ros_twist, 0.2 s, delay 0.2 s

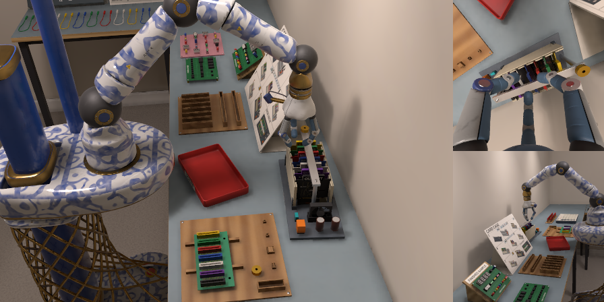R 587 -13 179, -1 -1 -100, 87 49 -1, 35, tips 0 -26 147, 22 13 147, -22 13 146. Base. Camera 320 -1063 1003, 5 78 -63, 100 -9 -3

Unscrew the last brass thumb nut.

twist: {linear: {x: 0.085, y: 0.177, z: 0.005}, angular: {x: 0.03, y: 0.02, z: -0.73}}
gripper: {position: 0.035}
thumb: {thumb_x: 0.000, thumb_y: 0.000, thumb_z: 0.000}
index: {index_x: 0.000, index_y: 0.000, index_z: 0.000}
middle: {middle_x: 0.000, middle_y: 0.000, middle_z: 0.000}
cmd_vel: {linear: {x: 0.000, y: 0.000}, angular: {z: 0.00}}
